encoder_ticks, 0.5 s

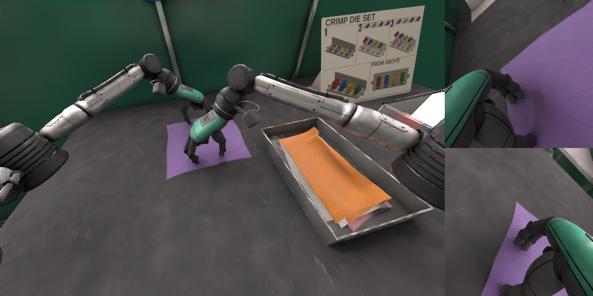R joints 100 9 -80 76 109 -72 -52, 493 136 15, 0 1 -100, -42 91 1, 60, tips 14 9 125, 24 84 125, 7 84 125, -10 40 66, -21 39 60. L joints 93 46 -65 71 100 -71 -42, 666 225 15, 0 0 -100, -48 88 1, 53, tips 15 -13 124, 24 -80 125, 7 -80 125, -10 -40 66, -21 -39 59. Torso joints 111. Base. Head 12 28. Camera 225 19 338, 67 18 -72, 20 -98 -7
3191,2155,1142,2917,3287,1225,1457,60,14,9,125,24,84,125,7,84,125,-10,40,66,-21,39,60,3111,2573,1304,2853,3181,1236,1569,53,15,-13,124,24,-80,125,7,-80,125,-10,-40,66,-21,-39,59,111,0,0,2048,2185,2366

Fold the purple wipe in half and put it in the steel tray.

3189,2154,1141,2916,3286,1227,1456,40,15,15,125,24,73,125,7,74,125,-10,40,66,-21,39,60,3111,2573,1304,2851,3181,1235,1568,40,15,-20,124,24,-74,125,7,-74,125,-10,-40,66,-22,-39,59,111,0,0,2048,2185,2366
